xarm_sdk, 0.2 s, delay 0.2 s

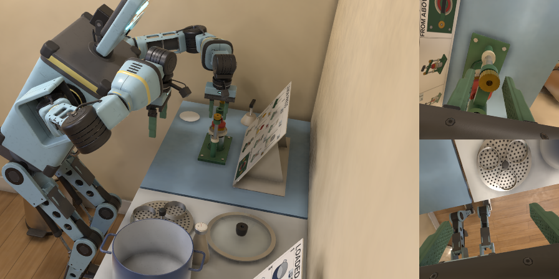R 385 -226 329, 0 0 -100, 0 -100 0, 110. L 524 123 198, -1 0 -100, -100 -7 1, 40. Base. Camera 713 -1543 1132, -11 84 -53, 98 18 9
right.set_servo_cartesian([384.9, -225.9, 329.1, -180.0, 0.0, 0.0])
right.set_gripper_position(850)
left.set_servo_cartesian([524.4, 122.7, 198.5, 179.6, -0.2, -85.9])
left.set_gripper_position(310)
base.move(0.0, 0.0, 0.0)

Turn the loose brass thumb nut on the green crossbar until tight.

right.set_servo_cartesian([385.3, -226.1, 328.6, -180.0, 0.0, 0.0])
left.set_servo_cartesian([524.5, 122.6, 198.1, 179.3, 0.2, -32.8])
